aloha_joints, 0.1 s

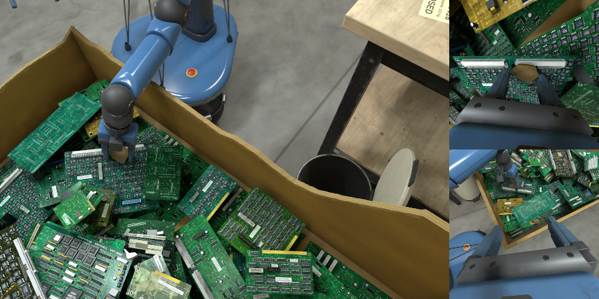R joints -19 9 139 26 -107 138, 447 6 828, 41 58 -71, 91 -32 27, 94. L joints 19 17 82 10 -86 21, 582 344 558, 28 -9 -96, -59 77 -24, 57. Torso joints 426. Camera 734 884 1484, -33 -30 -89, -62 78 -3
[0.324, 0.304, 1.436, 0.173, -1.493, 0.361, 0.61, -0.325, 0.149, 2.434, 0.449, -1.869, 2.416, 1.00, 0.426]

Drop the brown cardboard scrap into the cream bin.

[0.325, 0.305, 1.502, 0.173, -1.561, 0.371, 0.57, -0.325, 0.149, 2.434, 0.449, -1.869, 2.416, 1.00, 0.426]
